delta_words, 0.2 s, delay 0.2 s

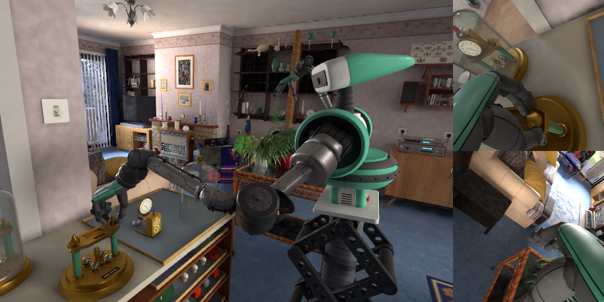R 326 10 1416, 1 100 1, -85 1 52, 96, tips 15 -12 123, 21 106 124, 4 106 125, -13 107 122, -28 104 102. L -322 371 669, 0 100 0, 100 0 -6, 25, tips 15 -26 124, 24 -67 126, 6 -66 125, -10 -42 60, -21 -39 55. Base. Camera 1332, 1 22 97, 100 -4 0

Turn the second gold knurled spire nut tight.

R right 0t500500500 L right 0 ccw 52 close 5t500497500i500504499m500503500r500502506l500500505 B500500500
